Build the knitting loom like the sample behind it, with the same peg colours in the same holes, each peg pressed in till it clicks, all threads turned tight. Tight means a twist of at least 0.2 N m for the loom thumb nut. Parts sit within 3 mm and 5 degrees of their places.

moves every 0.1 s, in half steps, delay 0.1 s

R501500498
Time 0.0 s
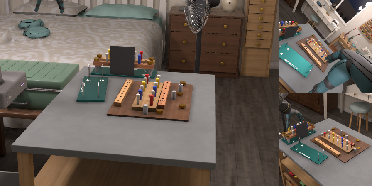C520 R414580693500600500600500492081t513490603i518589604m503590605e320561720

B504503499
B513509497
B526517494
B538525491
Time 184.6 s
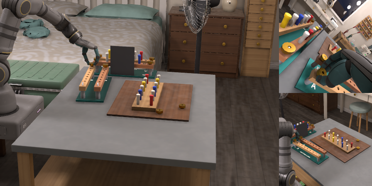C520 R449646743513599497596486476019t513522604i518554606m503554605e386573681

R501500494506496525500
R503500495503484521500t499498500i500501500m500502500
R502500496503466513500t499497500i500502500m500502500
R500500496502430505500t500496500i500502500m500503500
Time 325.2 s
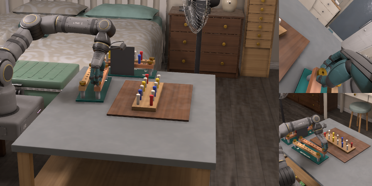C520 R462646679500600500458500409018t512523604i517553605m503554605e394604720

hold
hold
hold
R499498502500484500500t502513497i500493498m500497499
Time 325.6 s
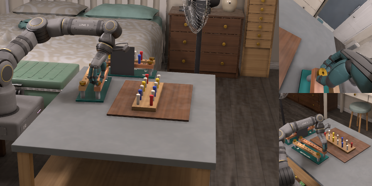C520 R462646678500600500442500419018t512523604i517552605m503554605e398605718

R499500502500464500500t501504499i500498499m500499500
R499500502500426500500t500499500i500501500m500501500
R500498500502390501500t499499500i500501500m500502500
R499496502502366501500t499498500i500502500m500503500
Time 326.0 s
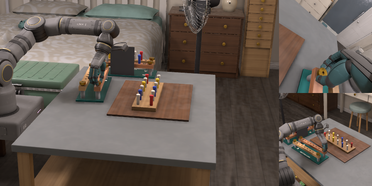C520 R462646679500600500456500410019t513522604i518553605m503554605e394604720

R497494501500354500500t499498500i500503500m500503500
R497496501500352500500t499498500i500503500m500503500
R497496501500352500500
R499498502500352500500
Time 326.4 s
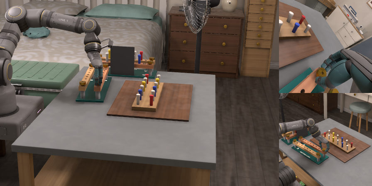C520 R462646679500600501531501405025t513519604i518556605m503557605e374593719

R499498502501354498500t500501500i500502500
R500502500501362498500t500501500i500502500m500501500
R501506498499370497500i500502500
R501510498498376499500
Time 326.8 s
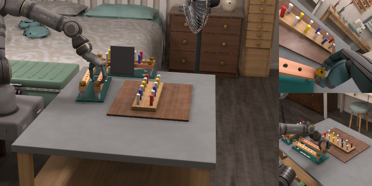C520 R461645679500600501591501458027t512519604i518559605m503559605e362575696

R501510498498380499500
R502506496498380499500
R502502496501374498500m501500501
R504498497501364498500
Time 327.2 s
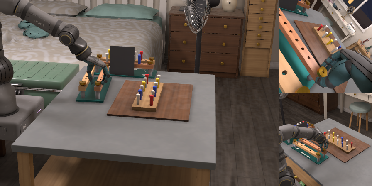C520 R461646679499600500597501526028t513519604i518560605m503559605e365570674

R504498497502356496500
R502498496502354496500
R501498498502354496500
R499498497501354498500
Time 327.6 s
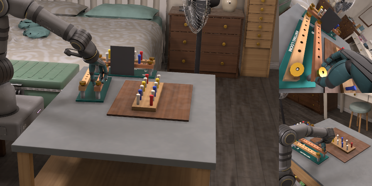C520 R461646679499600500550500586028t513519604i518560605m504559606e379571666

R499500497500354500500
R500500496500358500500
R500500496500370500500
R501498498502390501500
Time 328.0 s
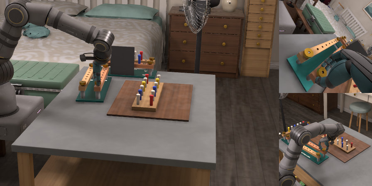C520 R461646679500600500470500596028t513519604i518560605m504559606e397578659

R501498498500430500500
R500498500499464502500
hold
hold
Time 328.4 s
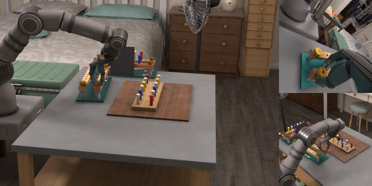C520 R461646679500600500429500570028t513519604i518560605m504559606e406584659

hold
R501500498500504500500t500501500i500499500m500499500
R501500498503516499500t500505500i500495500m500494500
R500500500503536499500
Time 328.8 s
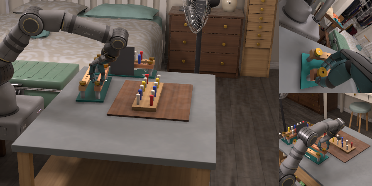C520 R461646679500600500428500570027t513519604i518559605m504559606e406584659

R498500499501572498500t500505500i500495500
R498500499500606500500t500502499i500498499m500499499
R498498499500630500500t501508498i500496499m500499499
R500498500502642501500t503514496i500493497m500497498
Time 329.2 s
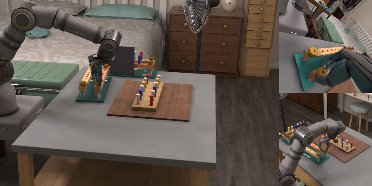C520 R461646679501600500463500593021t511522604i518555605m504555606e400580658

R500498500502646501500t503516495i499491497m500495498
R500498500502646501500t503516495i499490497m500494498
R500498500502646501500
R500498500502646501500
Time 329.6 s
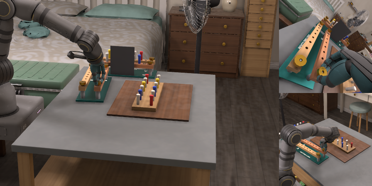C520 R461646679500600500542500591018t511524604i518555605m504554605e383572663

R501498498502638501500t504516495
R500498500500628500500
R500498500500620500500e440502555
R500498500500614500500
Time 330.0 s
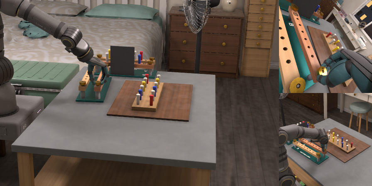C520 R461646679499600501593501536018t512524604i518555605m504554605e367569671

R502496501501610498500
R502494501498618499500e488528619
R503494499498630499500
R503498499497640501500e529572672
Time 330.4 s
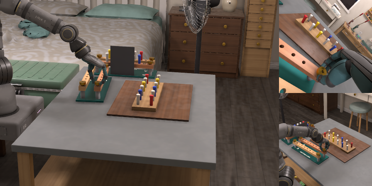C520 R461646679500600502596501472018t513524604i518556605m504554605e362571684

R504500497497646501500
R504502497499646502500
R504500497499646502500
R502500496499646502500
